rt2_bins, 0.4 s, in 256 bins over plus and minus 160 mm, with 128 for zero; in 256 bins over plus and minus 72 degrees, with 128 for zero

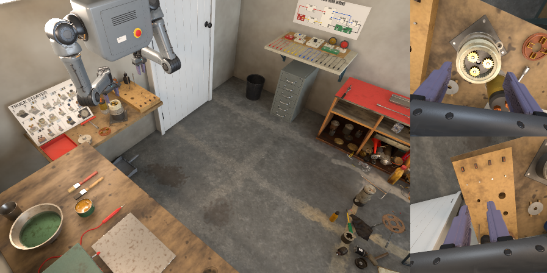R 250 -265 277, 0 0 -100, 6 100 0, 28. L 269 1 180, 0 -1 -100, -18 98 -1, 83. Base. Camera -1149 679 1266, 45 -54 -72, -76 -65 1

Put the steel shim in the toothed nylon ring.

0 128 128 128 128 128 128 178 128 128 138 128 128 128 30 128 128 128
